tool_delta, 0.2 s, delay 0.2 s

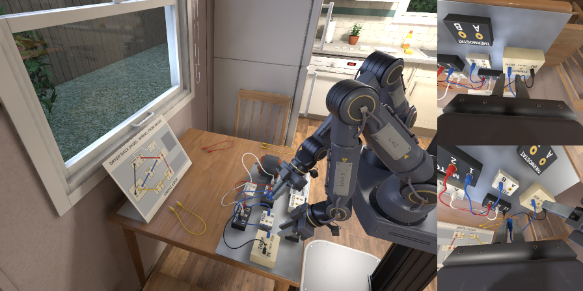R 218 672 674, -55 81 -20, 35 0 -94, 11. L 234 729 561, -56 80 21, -36 0 -93, 22. Base. Camera 837, 1 56 83, 100 -2 0

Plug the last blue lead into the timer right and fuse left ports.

R536508563520497526489 L497560472500500500500 B500500500
